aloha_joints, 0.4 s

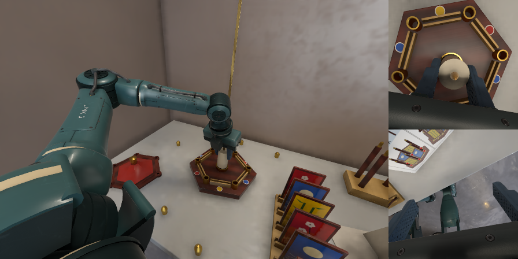R joints 116 61 -92 124 -67 100 -115, 341 -230 178, 0 0 -100, 0 -100 0, 110. L joints 124 61 -124 116 86 -71 62, 471 291 94, 33 5 -94, 14 -99 0, 37. Torso joints 258. Base. Head 45 29. Camera 94 64 432, 62 62 -49, 71 -71 0
[2.161, 1.063, -2.156, 2.021, 1.494, -1.235, 1.074, 0.33, 2.024, 1.057, -1.598, 2.168, -1.174, 1.751, -1.999, 1.00, 0.258, 0.000, 0.000, 0.000, 0.784, 0.510]

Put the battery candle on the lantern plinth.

[2.152, 1.064, -2.159, 2.023, 1.484, -1.228, 1.079, 0.00, 2.024, 1.058, -1.598, 2.168, -1.174, 1.751, -1.999, 1.00, 0.258, 0.000, 0.000, 0.000, 0.784, 0.510]
